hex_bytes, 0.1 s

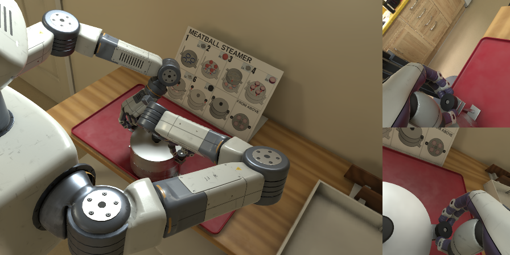R 70 821 696, 0 100 1, 91 0 43, 22, tips 13 29 124, 24 65 125, 6 66 125, -11 43 56, -22 42 51. L -90 824 813, 0 100 0, 90 0 43, 22, tips 15 -28 124, 23 -65 125, 7 -65 125, -10 -43 56, -22 -42 51. Base. Camera 952, 9 71 70, 99 -12 0

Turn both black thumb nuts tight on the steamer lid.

8008048048057FA7BCC257F37C58078068238068008298088008008008008008008008008007FF7F87C6C0F80783A8078017D78018007DE801800800800800800800800800800
